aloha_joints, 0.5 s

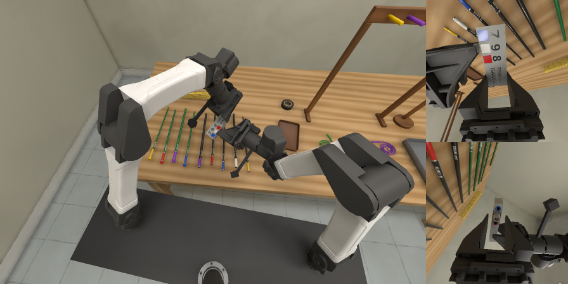R joints 34 23 138 -65 66 62, 389 51 949, 52 85 -10, -32 30 90, 36. L joints 29 28 70 56 83 -1, 452 55 977, 31 -32 -89, 55 83 -10, 39. Camera 22 13 1492, 52 10 -85, 18 -98 0
[0.515, 0.493, 1.229, 0.971, 1.447, -0.018, 0.52, 0.599, 0.394, 2.410, -1.127, 1.156, 1.078, 0.47]

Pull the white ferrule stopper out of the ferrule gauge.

[0.515, 0.493, 1.229, 0.972, 1.447, -0.018, 0.39, 0.599, 0.394, 2.410, -1.126, 1.156, 1.077, 0.06]
